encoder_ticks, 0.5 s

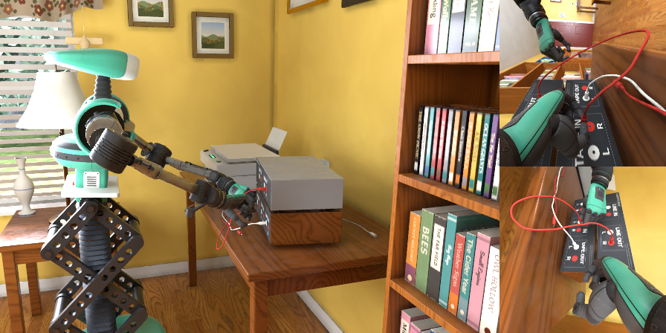R joints 118 91 -147 120 -13 -17 42, 481 -353 874, 62 -33 -71, 58 80 13, 10, tips 18 29 107, 17 66 107, 7 43 74, -10 40 66, -21 39 60. L joints 52 16 -70 74 74 -16 -81, 579 -129 837, 73 -29 -61, 20 96 -22, 2, tips 18 -34 107, 19 -56 108, 6 -45 64, -10 -43 57, -22 -42 52. Torso joints 275. Base. Camera 47 -1669 1380, 30 93 -22, 95 -31 0
3395,3082,375,3408,1897,1859,2521,10,18,29,107,17,66,107,7,43,74,-10,40,66,-21,39,60,2638,2226,1250,2884,2887,1870,1126,2,18,-34,107,19,-56,108,6,-45,64,-10,-43,57,-22,-42,52,275,0,0,2048

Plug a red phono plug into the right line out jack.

3395,3082,375,3408,1898,1859,2521,10,18,28,107,17,66,107,7,43,74,-10,40,66,-21,39,61,2632,2215,1249,2867,2877,1881,1128,0,19,-38,105,20,-52,105,6,-45,63,-10,-43,56,-21,-41,51,275,0,0,2048
